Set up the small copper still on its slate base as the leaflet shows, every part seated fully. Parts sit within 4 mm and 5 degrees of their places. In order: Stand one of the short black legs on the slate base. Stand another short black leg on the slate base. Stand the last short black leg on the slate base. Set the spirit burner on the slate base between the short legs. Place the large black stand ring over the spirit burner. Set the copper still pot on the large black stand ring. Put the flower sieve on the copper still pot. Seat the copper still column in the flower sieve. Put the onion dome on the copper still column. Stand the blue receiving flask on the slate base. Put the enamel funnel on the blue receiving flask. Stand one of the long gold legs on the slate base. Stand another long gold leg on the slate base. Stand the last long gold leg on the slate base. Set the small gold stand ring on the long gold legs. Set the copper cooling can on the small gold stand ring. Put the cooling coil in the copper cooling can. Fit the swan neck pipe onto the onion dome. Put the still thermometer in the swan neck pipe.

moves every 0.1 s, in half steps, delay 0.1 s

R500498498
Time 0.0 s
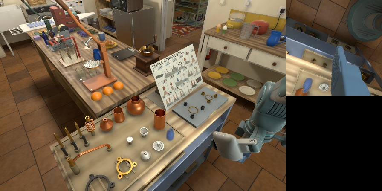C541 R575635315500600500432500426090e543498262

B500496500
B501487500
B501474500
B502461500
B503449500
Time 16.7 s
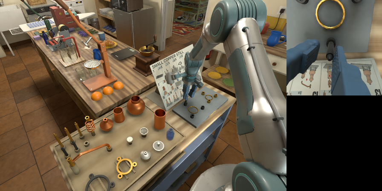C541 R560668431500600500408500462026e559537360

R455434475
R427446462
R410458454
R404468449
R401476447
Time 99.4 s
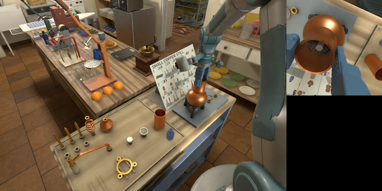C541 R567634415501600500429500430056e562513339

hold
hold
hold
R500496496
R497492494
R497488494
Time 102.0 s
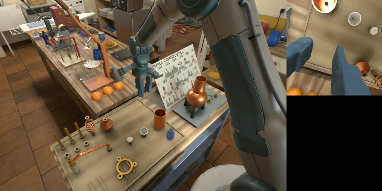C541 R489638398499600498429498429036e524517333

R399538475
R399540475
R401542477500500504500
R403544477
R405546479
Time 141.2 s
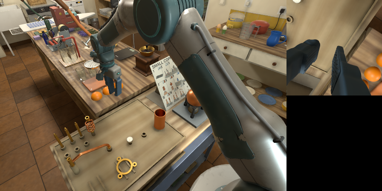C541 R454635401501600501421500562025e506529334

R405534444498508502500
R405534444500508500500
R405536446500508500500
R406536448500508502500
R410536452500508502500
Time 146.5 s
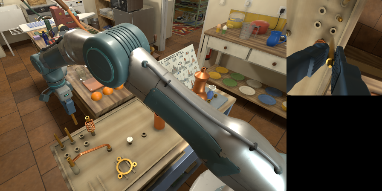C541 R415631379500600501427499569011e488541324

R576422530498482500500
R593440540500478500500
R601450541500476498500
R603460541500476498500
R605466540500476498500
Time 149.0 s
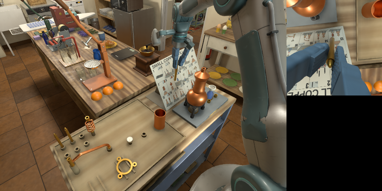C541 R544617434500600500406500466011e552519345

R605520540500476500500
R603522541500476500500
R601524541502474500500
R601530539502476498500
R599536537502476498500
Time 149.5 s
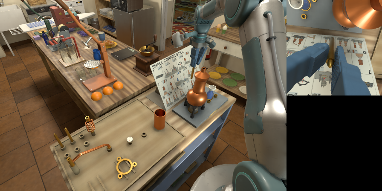C541 R571624445500600499416499446011e565530354

R597542537502476498500
R593552536502478500500
R584562533502480500500
R565578525502484500500
R542590515502490498500
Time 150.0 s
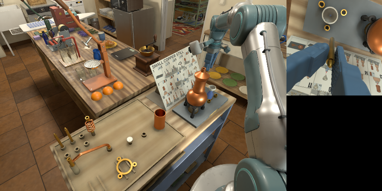C541 R593639454499600499428499431011e576548364

R519590506
R506578499
R500556496
R499536494
R500514496
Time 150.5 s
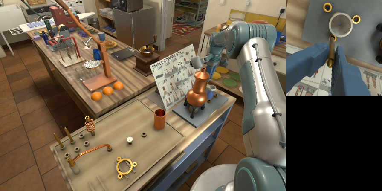C541 R596657455501600500429500430011e578558368

hold
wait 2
R500496498
R500498498
R498502496
R498506496
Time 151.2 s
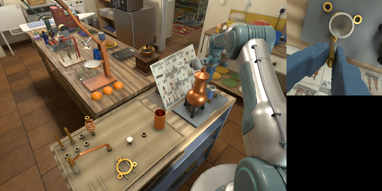C541 R596658455500600500429500430011e578559368

R498510496500498500500
R500514496
R500514496
R500514496
R500512496
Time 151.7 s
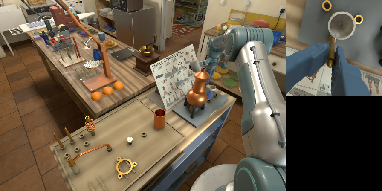C541 R595662455500600500429500429011e578561369

R500512496
hold
hold
R500502496500500500515
hold
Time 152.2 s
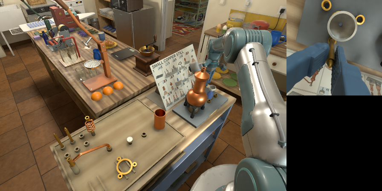C541 R595664455500600500429500429011e578562369

hold
hold
hold
R499492494
R497486494
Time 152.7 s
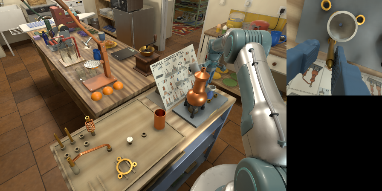C541 R595665455500600500429500429026e578562369

R497470494
R500450496
R500422496
R497402494
R481392488
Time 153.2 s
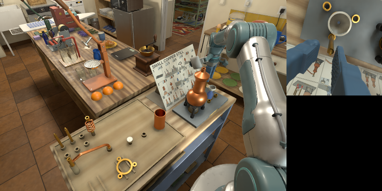C541 R595651455501600500429500429026e577553366

R462394480
R438410469
R419428459
R406448452
R400458451
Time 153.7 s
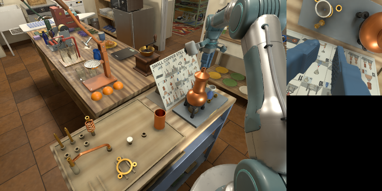C541 R576629446501600500429501429026e568534357

R398472449
R398478449
R396484449
R396488449
R393492448
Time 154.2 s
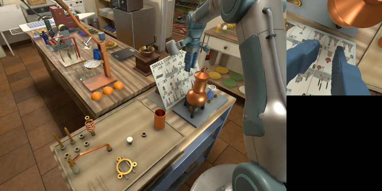C541 R549626434501600500429501429026e555522348

R393496448
R393498448
R396500449
R396502449
R395504447
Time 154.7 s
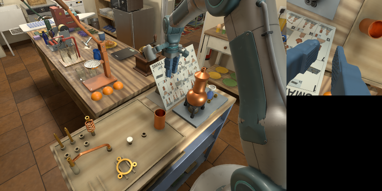C541 R525626423501600500429501429026e543517341

R395506447
R395508447
R396510449
R396510449
R396512449
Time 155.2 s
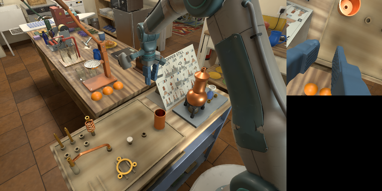C541 R498629411501600500429501429026e531516336

R396512449
R396514449
R396514449
R396516449
R396518449
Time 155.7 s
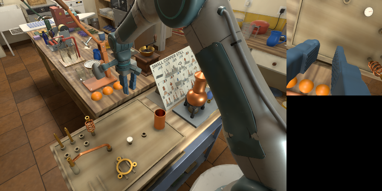C541 R471633399501600500429501429026e517519332

R396518449
R398520449
R398520449
R398522449
R398522451
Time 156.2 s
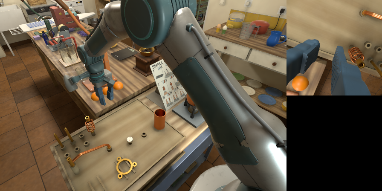C541 R444639386501600500429501429026e503527328

R398522451
R398524451
R400526451
R402528453
R404530454
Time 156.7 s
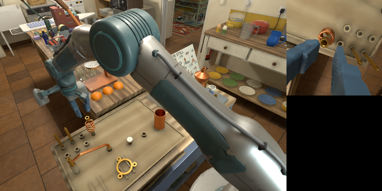C541 R418646375501600500429501429026e487540324

R415528459
R430526466
R453522477
R472518485
R489508495
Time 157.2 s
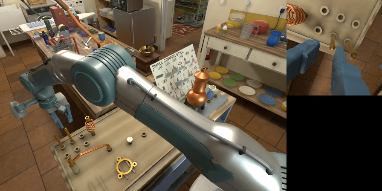C541 R401653367501600500429501429026e477554321

hold
hold
hold
R506516499
R508534499
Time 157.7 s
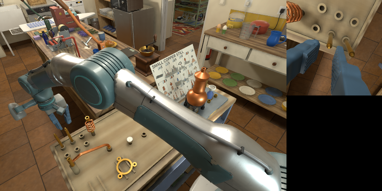C541 R401654367500600500429501429026e477555321

R508552499
R504554500
R504546500
R504530500
R504512502
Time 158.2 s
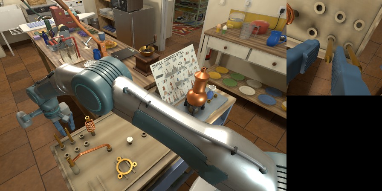C541 R401667367501600500429501429026e475561322

R506504503
hold
hold
R504496500500500500474
hold
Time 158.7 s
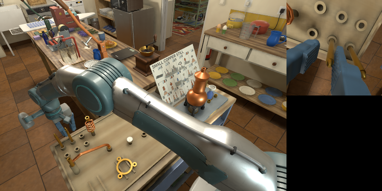C541 R402667367501600500429501429026e475562322

hold
hold
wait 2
R504494500
R504488500
R504478500
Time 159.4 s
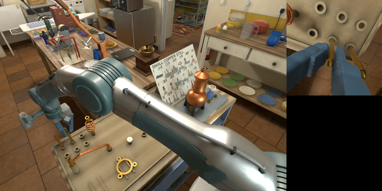C541 R402667367501600500429501429011e476561322

R502466498
R502460498
R502462500
R504470500
R504482500
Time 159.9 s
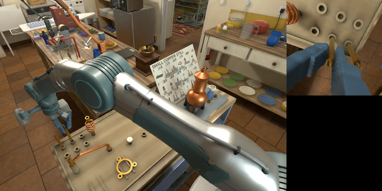C541 R402660367501600500429501429011e477557322

hold
hold
hold
R504474500
R504450502
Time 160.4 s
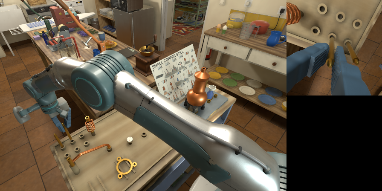C541 R402658367501600500429501429011e477556321

R511418505500504500500
R523402511500508500500
R539392524500512500500
R556398532500516500500
R569410540498522500500
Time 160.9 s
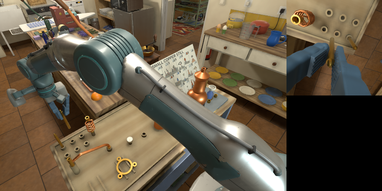C541 R408634372500600501424501435011e485542321

R578420548500524500500
R586432553500526498500
R591440554500528498500
R595448554500530498500
R597452553500532498500
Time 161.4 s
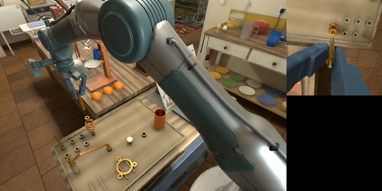C541 R432617386500600500409500458011e499527324

R601458553500532498500
R603464555500532500500
R603468555502532500500
R605470553502532498500
R604474551500532498500
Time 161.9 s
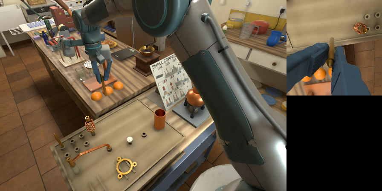C541 R455609399500600500402500483011e514518328

R606478550500532498500
R606482548500534498500
R608482546502534498500
R608486546502532500500
R610488546500532500500
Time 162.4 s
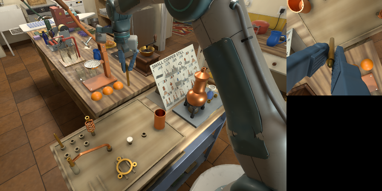C541 R485605413500600500401500515011e527514331

R610492544500534498500
R609492542500534498500
R609494540502534498500
R611496540502534498500
R611500538502532498500
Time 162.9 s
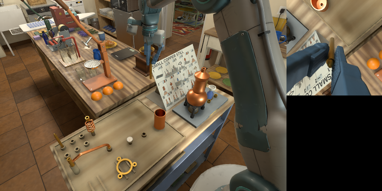C541 R511605423500600500409500541011e539514336

R611502538500532498500
R611504536500534500500
R611506534500534500500
R612508534502532498500
R612512532502532498500
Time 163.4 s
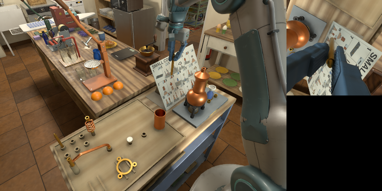C541 R539607433500600499425501566011e550517342

R612514530502534498500
R612516528500534498500
R612518528500532498500
R612522526502532500500
R611526524502532500500
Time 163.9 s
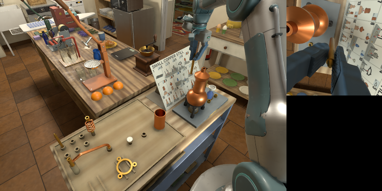C541 R571613442500600499450501587011e563524350

R611530522502532498500
R609534522500530498500
R607540522500530498500
R605546518502530498500
R601554517502530498500
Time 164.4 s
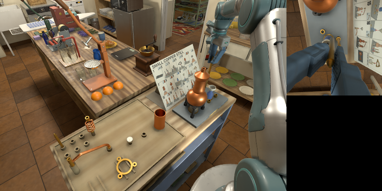C541 R596622448500600498473502596011e576536357

R592564514502526500500
R584576511500524500500
R563590507502518498500
R541598503502512498500
R518594500
